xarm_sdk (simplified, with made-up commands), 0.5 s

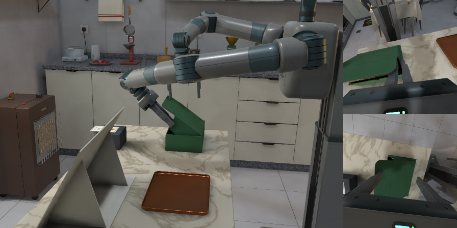R 552 -64 211, -9 -1 -100, -99 -4 9, 122. L 585 102 127, -72 -3 -70, 0 100 -5, 13. Base. Camera 341 1572 595, 16 -95 -28, -99 -17 2
right.set_servo_cartesian([552.3, -64.0, 211.0, 174.7, -0.1, -87.4])
right.set_gripper_position(811)
left.set_servo_cartesian([585.1, 102.0, 126.9, -176.0, -45.7, 176.9])
left.set_gripper_position(84)
base.move(0.0, 0.0, 0.0)

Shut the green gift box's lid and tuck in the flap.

right.set_servo_cartesian([553.2, -65.1, 210.0, 174.9, -0.1, -87.4])
right.set_gripper_position(813)
left.set_servo_cartesian([600.6, 147.2, 149.8, -177.1, -34.8, 177.8])
